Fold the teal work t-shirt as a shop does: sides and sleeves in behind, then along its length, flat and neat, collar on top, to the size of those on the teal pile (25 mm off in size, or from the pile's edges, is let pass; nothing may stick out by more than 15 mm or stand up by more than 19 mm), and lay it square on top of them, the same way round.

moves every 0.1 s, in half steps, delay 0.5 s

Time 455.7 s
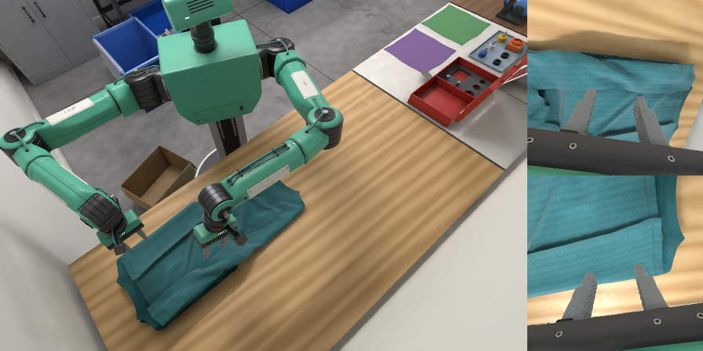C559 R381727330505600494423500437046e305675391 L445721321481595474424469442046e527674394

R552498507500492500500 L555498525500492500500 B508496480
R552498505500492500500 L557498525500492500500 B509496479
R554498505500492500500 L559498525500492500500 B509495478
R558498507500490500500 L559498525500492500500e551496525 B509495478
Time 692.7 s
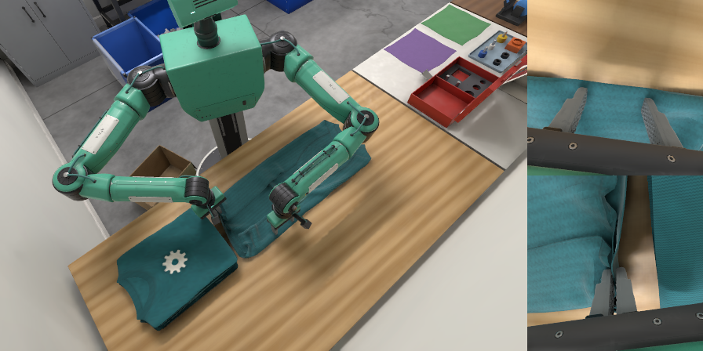C559 R435763371511599509423514438004e337697372 L496768357498600499422497437068e563709423

L492506498
L492506498498500502508
L492506496
L492506496498500502508
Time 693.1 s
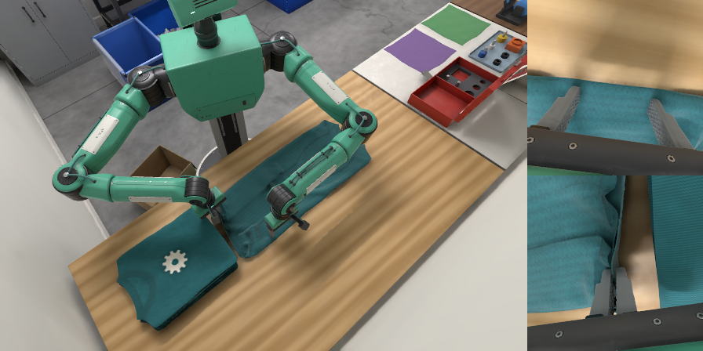C559 R434763371511599509423514438004e337697372 L494768356498600499422498437084e561709422

L490506495
L492504496
hold
L498506500
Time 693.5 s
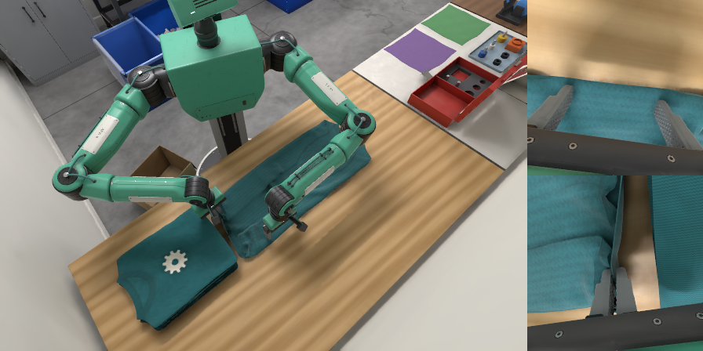C559 R435763371511599509423514438004e337697372 L493768355498600499422498437100e560709420

hold
hold
hold
L500494502500500502500
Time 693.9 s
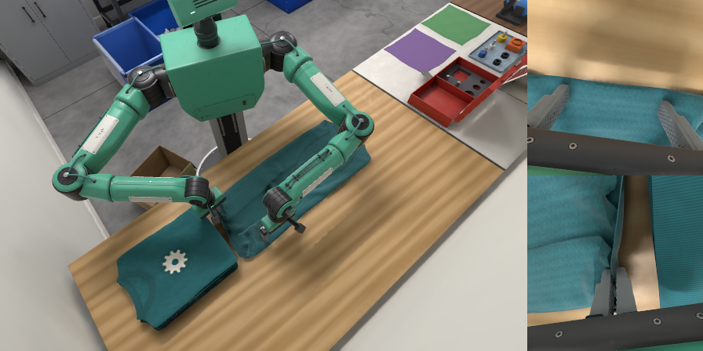C559 R435763371511599509423514438004e337697372 L491768354499600499422498437108e558709419

L498486502
L498476502
L498464502496500502490
L490456497496500500490
L480454493498500498468
L469454488498500496500
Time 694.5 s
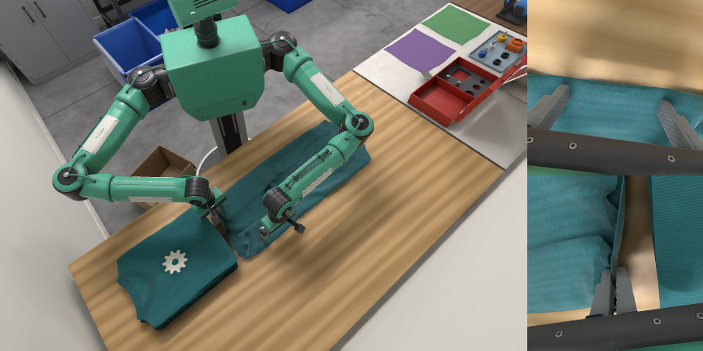C559 R435764370511599509423514438004e337697372 L491767353499600499422498437108e558708419

L459458486498500496500
L453462481498500496500
L449470481498500496500
L451478481496500496500
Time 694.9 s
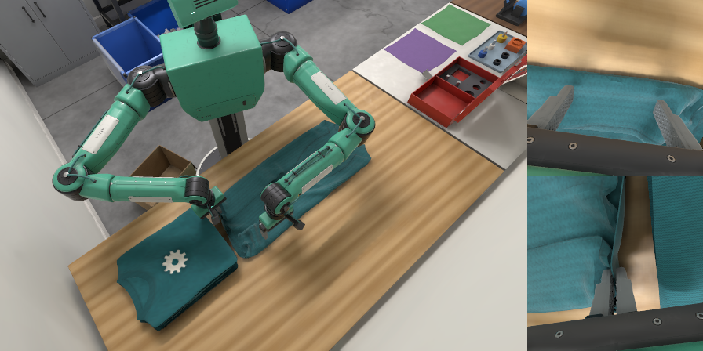C559 R435763371511599509423514438004e337697372 L489760353498600497422497437088e558706419

L455484479496500498480
L459490482496500498500
L463492484496500498500e459488480
L471496486
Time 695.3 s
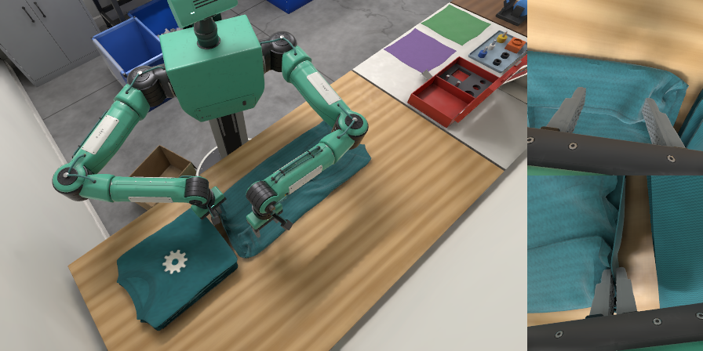C559 R434763370511599509423514438004e337697372 L480751349501600496422499437070e551701413

L480496491498500500500
L490498497
hold
hold
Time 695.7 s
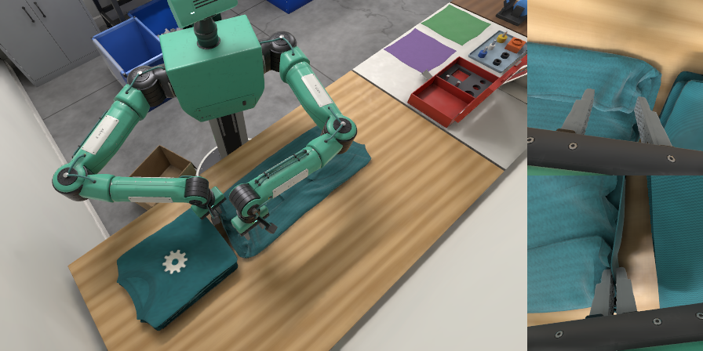C559 R434763370511599509423514438004e337697372 L471748344504600494422499437050e541699407

hold
hold
hold
L504498502
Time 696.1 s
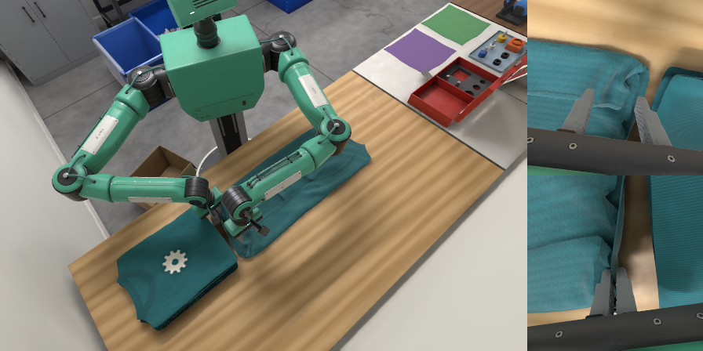C559 R434764370511599509423514438004e337697372 L467748342504600493422499437050e536697405

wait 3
L507502510500500500462
L515508519500500502500
L523514525500500506500
L526520530500500508500
L526528534502500508500
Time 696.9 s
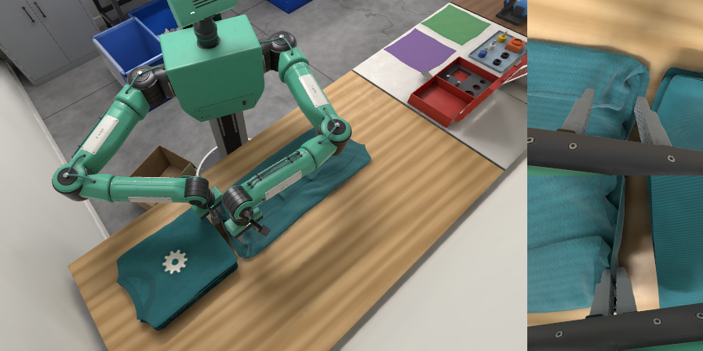C559 R434763370511599509423514438004e337697372 L467748342504600493422499437050e536697405

L524534531502500508500
L519538523501500510500
L511540515501500510500
L506538508
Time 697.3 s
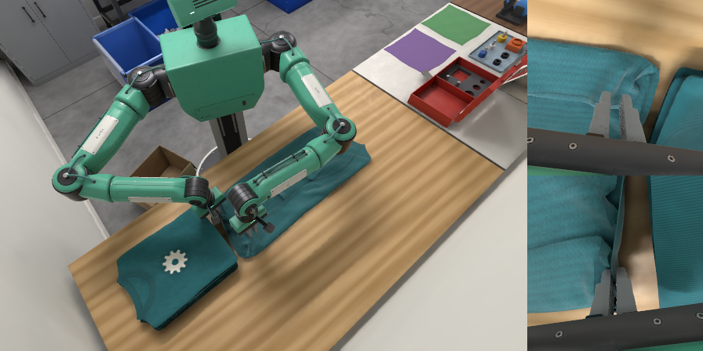C559 R434763370511599509423514438004e337697372 L470750346502600493422497437012e540699407

L502536504
L500530502
L500520502
L500510502
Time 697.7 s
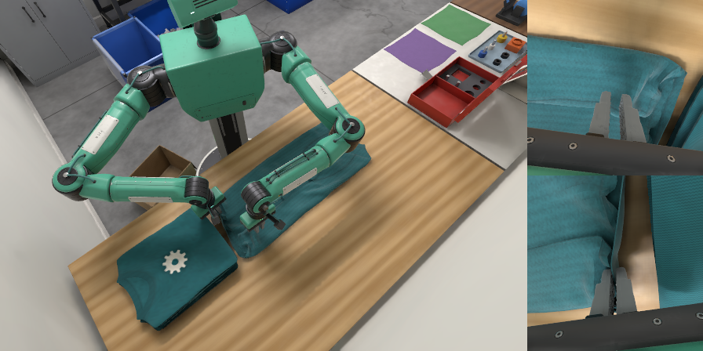C559 R434763370511599509423514438004e337697372 L475758351495600494423492437012e549705412

hold
hold
hold
hold
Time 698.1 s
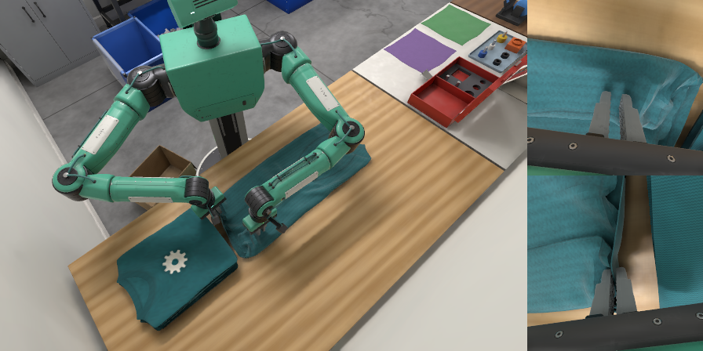C559 R434764370511599509423514438004e337697372 L475766352494600494423491437012e550710414

L500502502
L500506502
L500506502
L500506502
L500506502
L500506502
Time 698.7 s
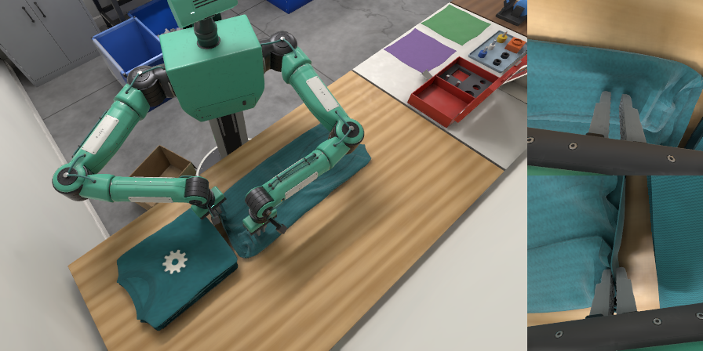C559 R434763370511599509423514438004e337697372 L475767352494600494423491437012e550711414

hold
hold
L498506502500500500507
L496506500
L496506498502500498508
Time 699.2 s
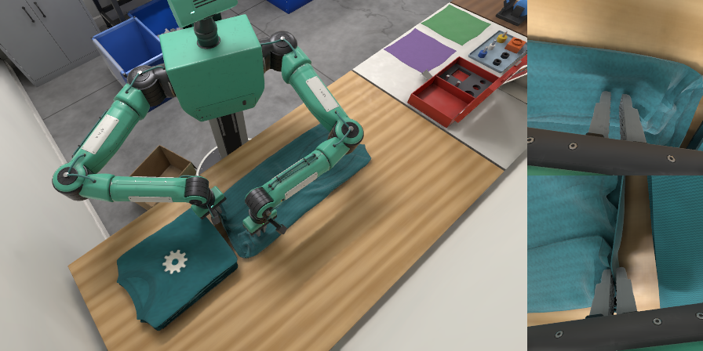C559 R435763371511599509423514438004e337697372 L475768352494600494423492437012e549711414

L494506498502500498500
L494506498502500498507
L492506496502500498500
L494504496502500498507
L492504496
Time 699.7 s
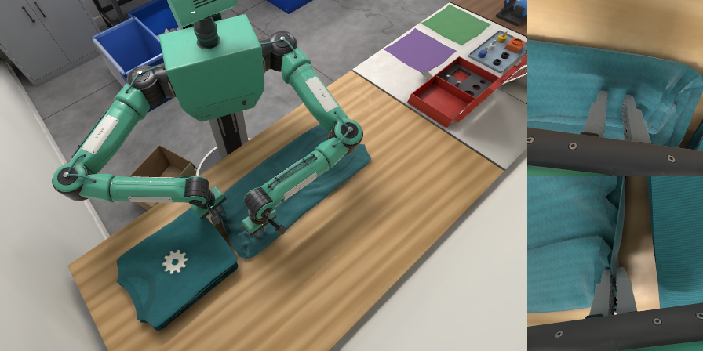C559 R434763371511599509423514438004e337697372 L474768351494600494423492437026e549711414

L494504498500500500507
L494504498
L494506498500500500508
L494504496
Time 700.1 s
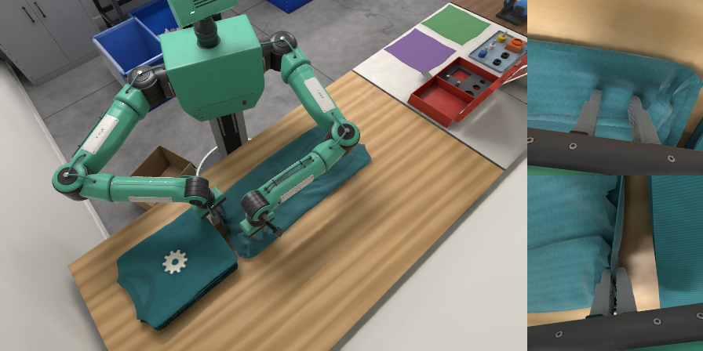C559 R435763371511599509423514438004e337697372 L473768350497600497423495437039e546711412

L494504498500500500507
L492504496
L494504496500500500507
L494506496
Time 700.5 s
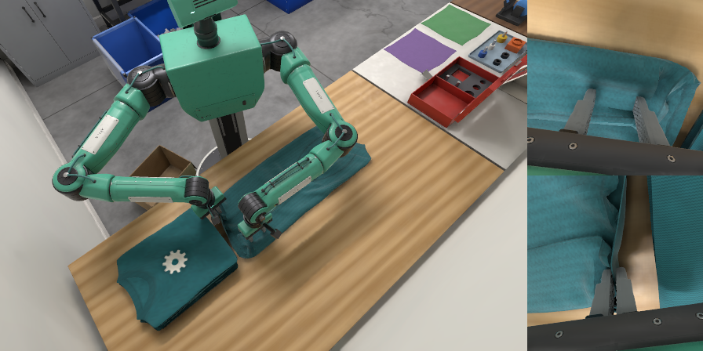C559 R434763371511599509423514438004e337697372 L472768349497600497423496437053e544711411

L494504498500500500508
L492504496
L494504496500500502507
L494504496498500502500
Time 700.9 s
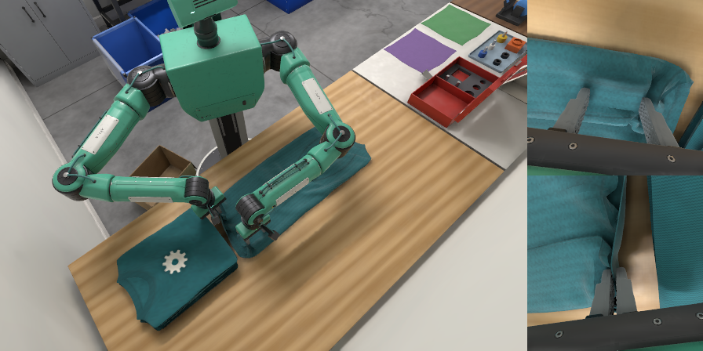C559 R434763371511599509423514438004e337697372 L470768348498600498423497437067e542710410

L494504498498500502507
L492504496
L492504496500500502507
L492504496
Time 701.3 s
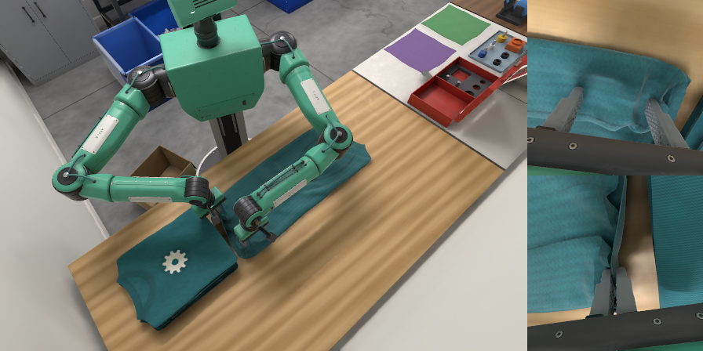C559 R434763371511599509423514438004e337697372 L469768347499600498423498437082e540710409

L496504498498500502497
hold
L498504500498500502500
hold
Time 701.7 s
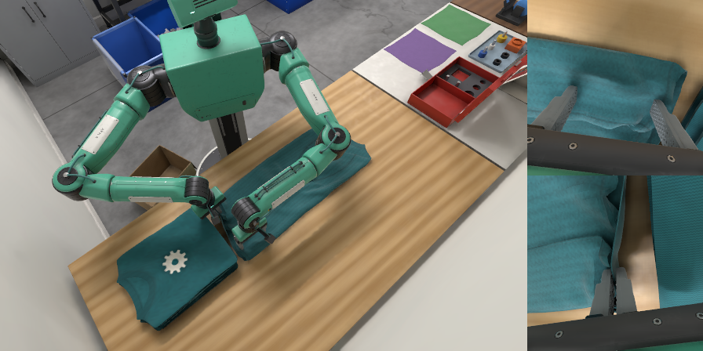C559 R434763371511599509423514438004e337697372 L468768346499600499422498437096e538710408

hold
hold
L500504502498500502503
hold
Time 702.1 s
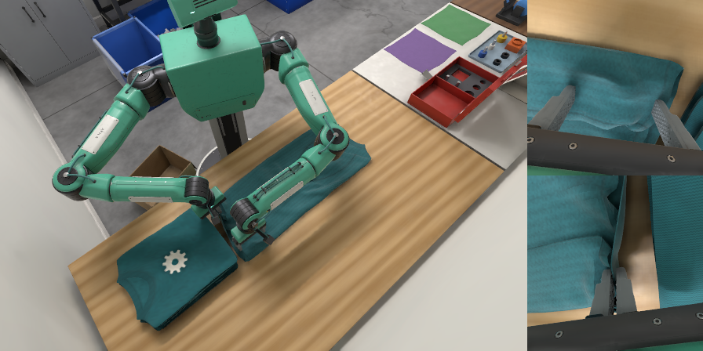C559 R434763371511599509423514438004e337697372 L467768345499600499423499437094e537710407

L500504502498500502497
L500504502
hold
hold
hold
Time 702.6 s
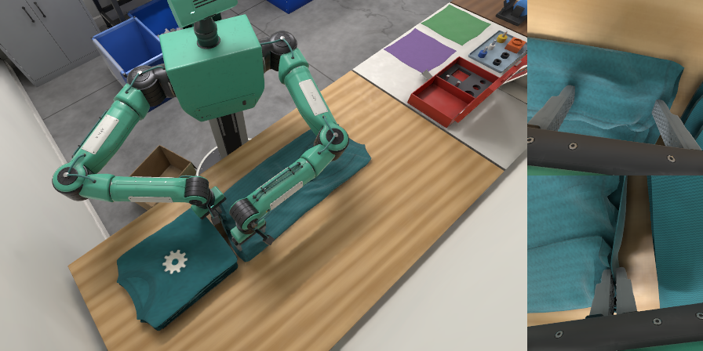C559 R434763371511599509423514438004e337697372 L467768345500600499423499437097e536710407

L500490502
L500480502498500502503
L500474500
L500472500500500504460
L496474496500500504460
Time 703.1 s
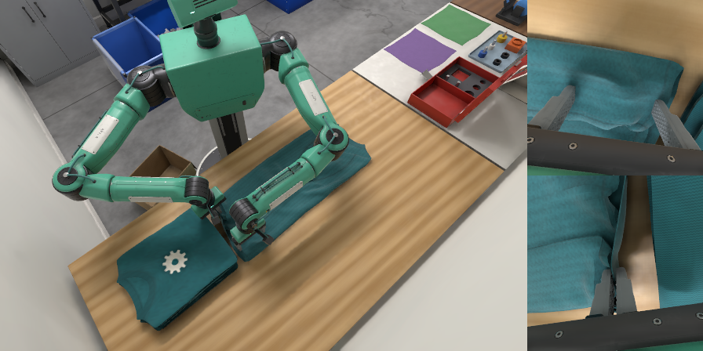C559 R434763371511599509423514438004e337697372 L467768345500600499422499437094e536710407

L492476492498500504460
L487478487498500502479
L487480485498500502500
L491488489
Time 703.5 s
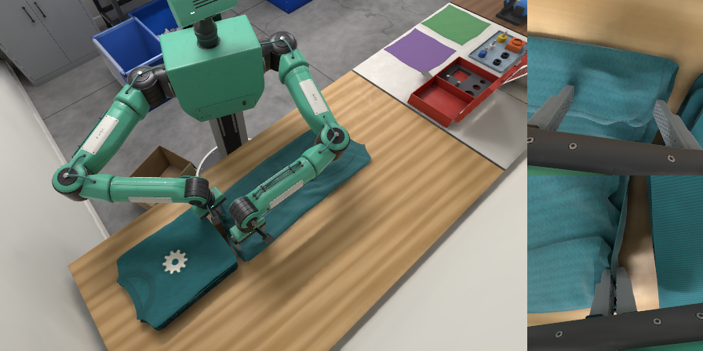C559 R434764370511599509423514438004e337697372 L467765345499600498422498437097e537709407

hold
L502498502
hold
hold
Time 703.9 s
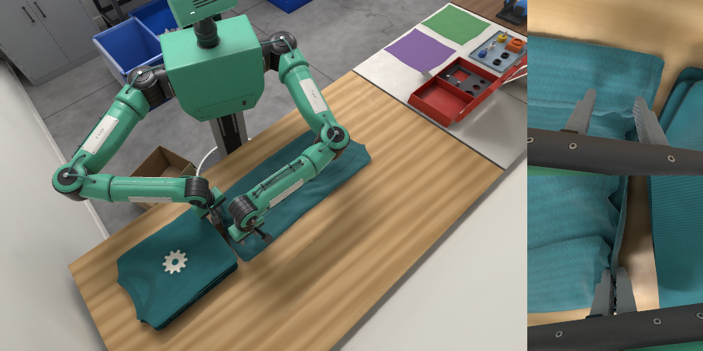C559 R434763370511599509423514438004e337697372 L465760343497600498423496437046e536707406

hold
L496502500500500500494
L494504496
L490508491502500498500
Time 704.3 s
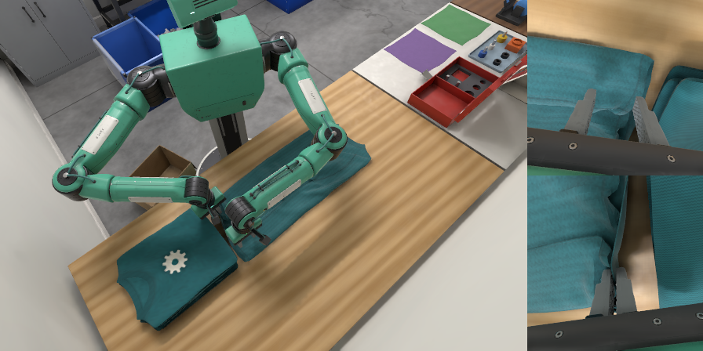C559 R434763370511599509423514438004e337697372 L464759341496600497423495437046e534706406

L489514489504500496500
L488518493504500496500
L492520496502500496500
L496520498
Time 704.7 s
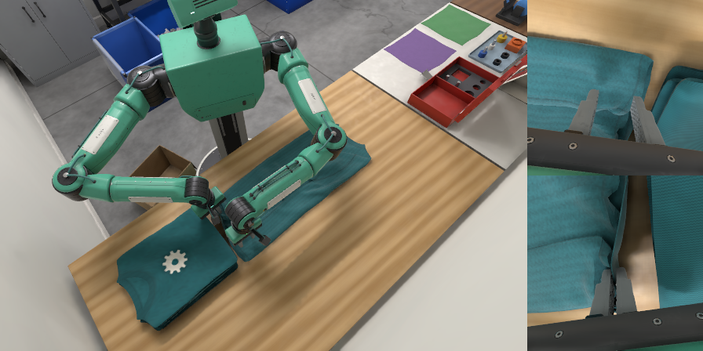C559 R434763370511599509423514438004e337697372 L463759341496600497422495437040e534706405

L500520500
L502518500
L500512502
hold
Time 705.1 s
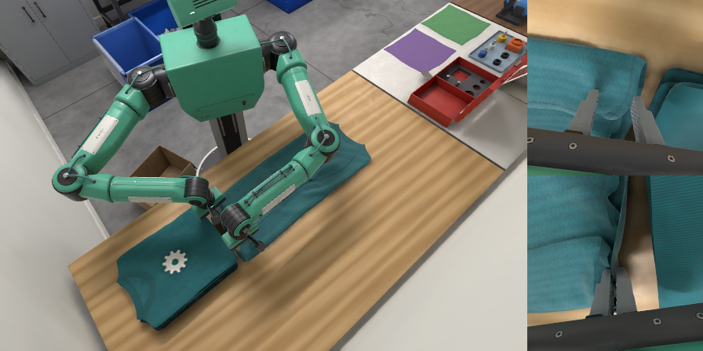C559 R434764370511599509423514438004e337697372 L461763339499600500422499437040e529707404

hold
L502500502
hold
hold
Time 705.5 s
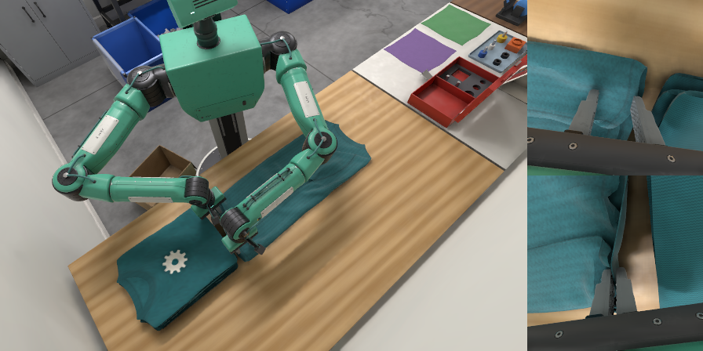C559 R434763370511599509423514438004e337697372 L460767338499600500422500437040e527709404

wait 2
L502502502
L502504502
hold
L500502502
L500504502
hold
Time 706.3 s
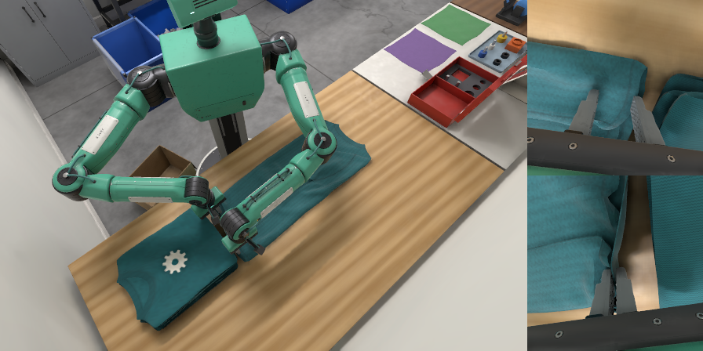C559 R434763370511599509423514438004e337697372 L460767338500600500422500437040e526709404

L502506502
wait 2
L502504502500500500493
L504504504
L504506506500500500492
L504506506
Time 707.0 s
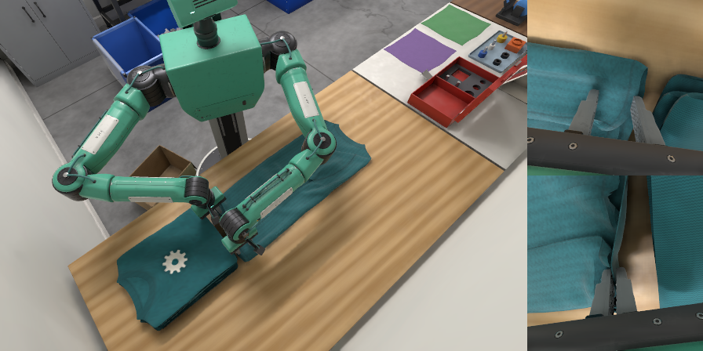C559 R434763371511599509423514438004e337697372 L460768338500600500422500437040e526710404

L504504506500500502497
L506506506
L506506506500500500494
L508504506
L506506506500500500496
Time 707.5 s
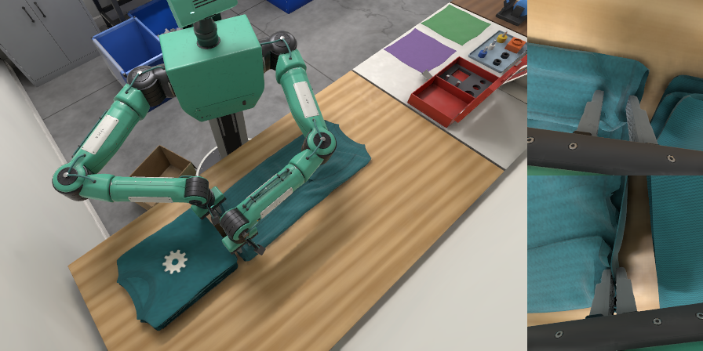C559 R434764371511599509423514438004e337697372 L461768338501600501422501437028e526710404

L508506506
L506504504498500502494
L508504506
L506506506500500500497
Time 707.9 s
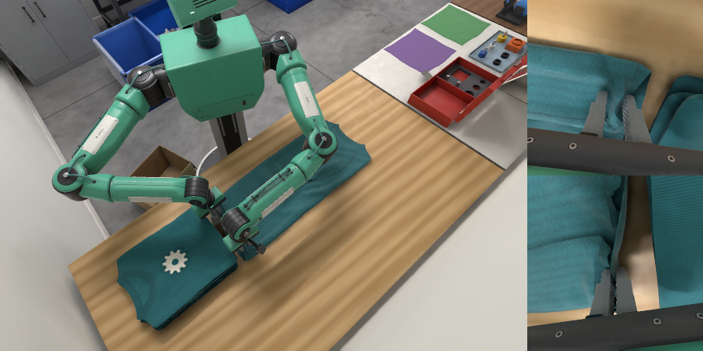C559 R434763371511599509423514438004e337697372 L462768339501600501422501437020e527710404

L506506506
L508504506500500500497
L508506506
L508506506
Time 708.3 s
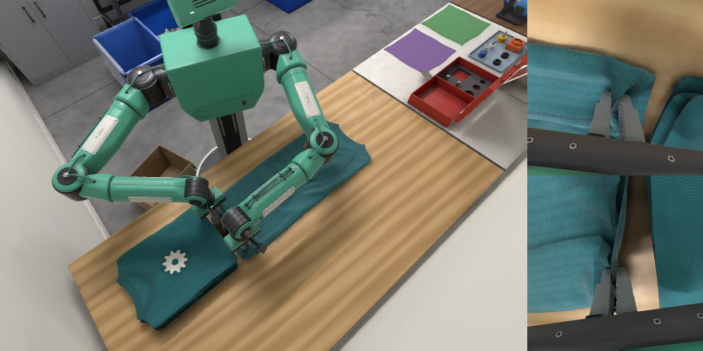C559 R434763371511599509423514438004e337697372 L462768340501600501422501437010e528710404

hold
hold
hold
hold
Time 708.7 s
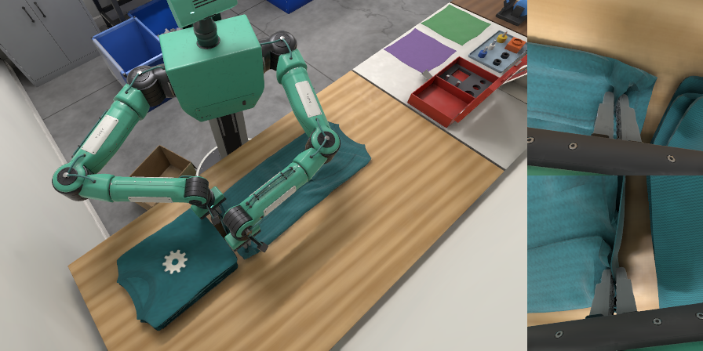C559 R434763370511599509423514438004e337697372 L463768340501600500422501437005e530710405

hold
L504504502
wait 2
R502496502498500502500 L504502502
L506498504
R504494504498500502500 L506492504
R504490504498500504500 L506486504
R504488504496500504500 L504480504
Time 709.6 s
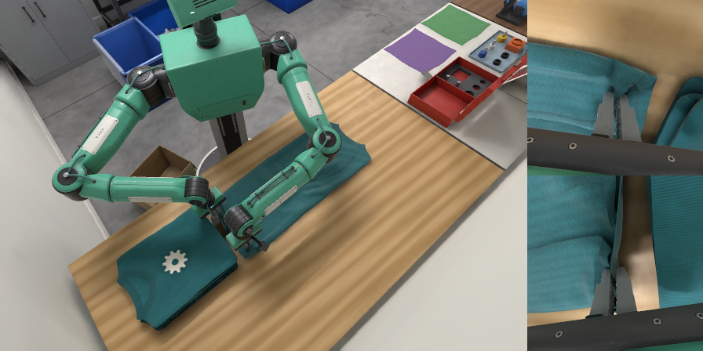C559 R434763370511599509423514438004e337697372 L464768341500600500422500437005e530710405

R504488504496500504500 L504476504
R504488504496500504500 L504478504
R504490504496498504500 L504480504
R504492504 L504484504
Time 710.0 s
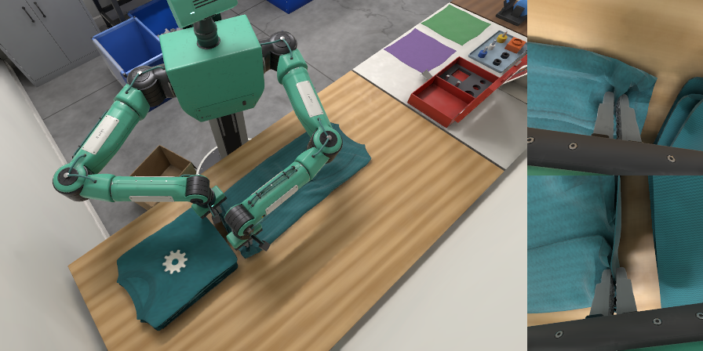C559 R435763371509599508423512438004e338697371 L464767341500600501422501437005e531710405

R504494504498500502500 L502488504
hold
hold
L502498502
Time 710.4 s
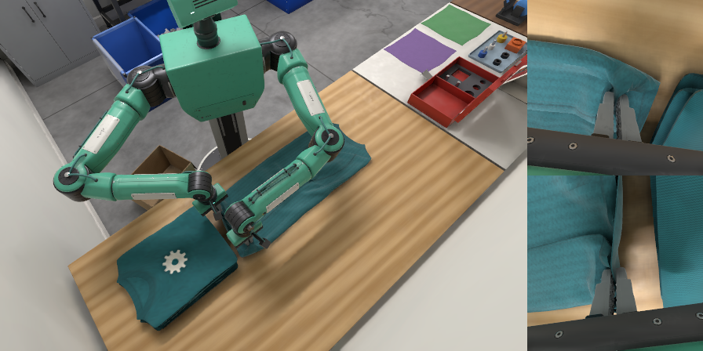C559 R435760371506600505423508437004e340695370 L465763342501600500422501437005e532708405

hold
hold
R502494502 L502494504
R504488504 L504488504
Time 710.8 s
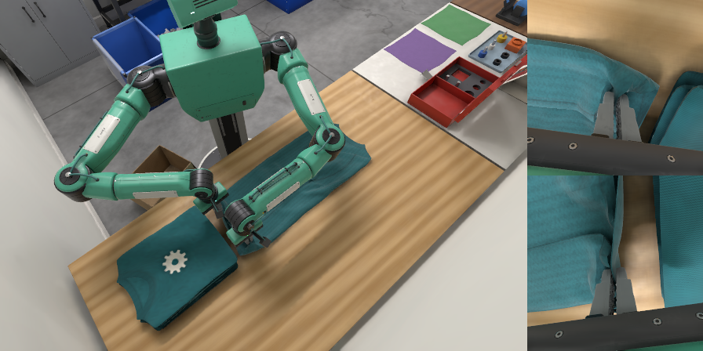C559 R436760371505600504423507437004e341694370 L465761342500600500422501437005e533707405

R506482506502500500500 L506482506502500498500
R506478508 L508478508502500496500
R507474510502500498500 L509472511502500496500
R509470511 L509468511504500496500
R509468511502502498500 L509468511504500494500
R509470511502502498500 L509468511504500494500
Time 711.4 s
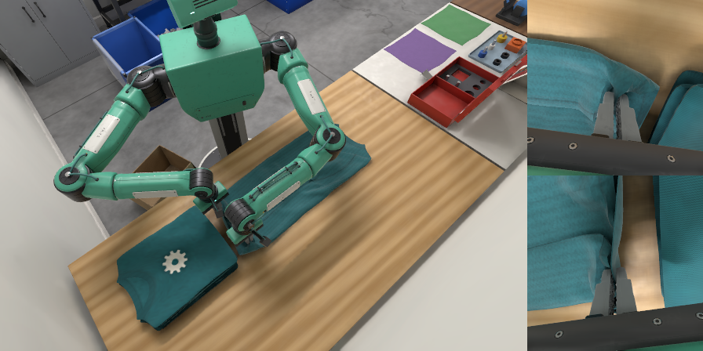C559 R436758372505600504423507437004e341694370 L466760342501600501422501437005e533707405

R508472508502500498500 L509470511504500494500
R508476508 L507474510
R506482508 L506480508502500498500
R504488506 L506486506502500498500
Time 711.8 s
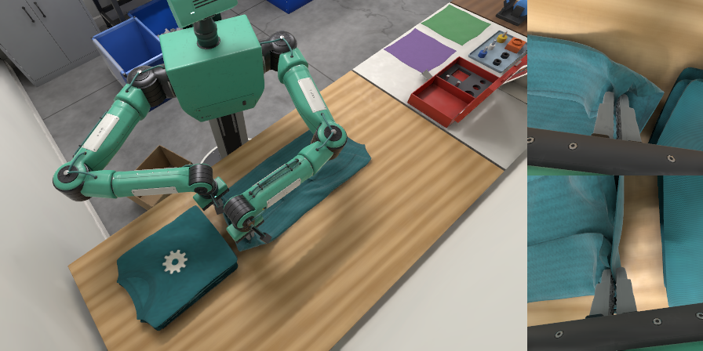C559 R438753373506600505423508437004e342692369 L467754344504600503422505437005e534704405

R502492504
R502496502
hold
hold
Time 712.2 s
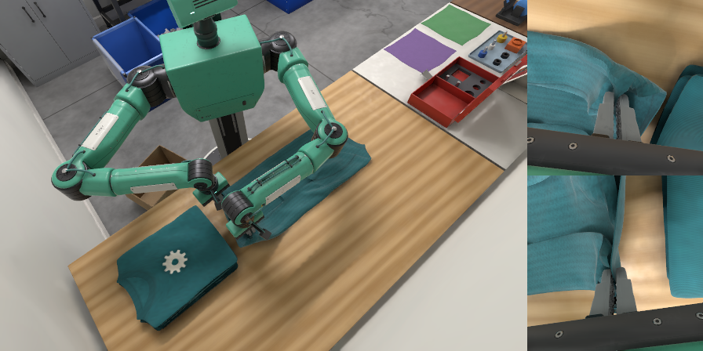C559 R439747375507599507423510437004e342690369 L469748345507600506423509437005e533700404

hold
hold
R504492506 L504492504
R507486510 L508486508
R515478515 L511478513
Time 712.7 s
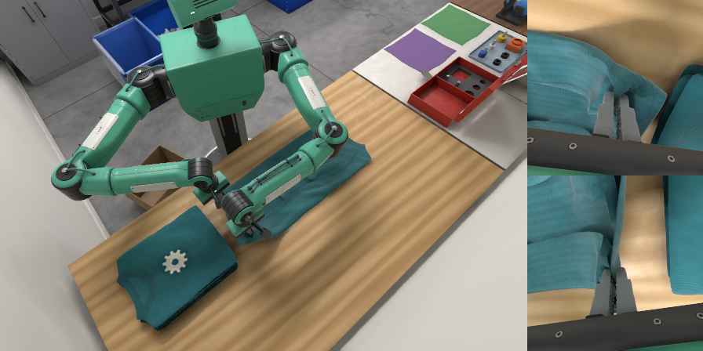C559 R439746375507599507423510437004e343689369 L469747346508600506423510437005e534699404

R519472517 L515474515498500502500
R523466521498500502500 L519470517e525484509
R527464526 L521468519
R528464528498500502500e537472490 L523468521498500500500
R530468528 L523472521498500502500e529474512
R530470528498500502500 L523474523e531466514
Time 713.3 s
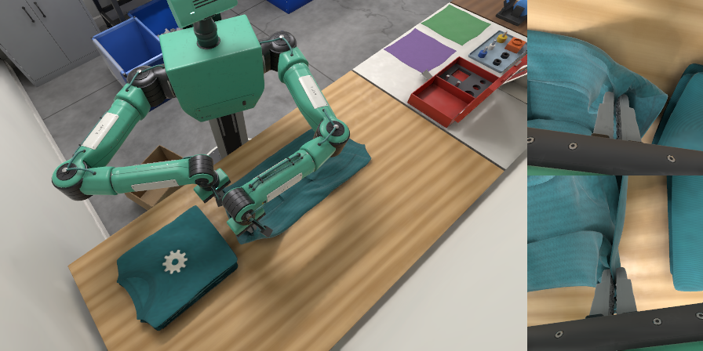C559 R441744377508599507423510437004e344688368 L470745347507600506423510437005e535699405

R530472528 L525474523498498502500e533470516
R530474530498500502500 L525480525498500504500
R532476528496500504500 L527480524498500504500
R534476528496500504500 L529480524498500504500
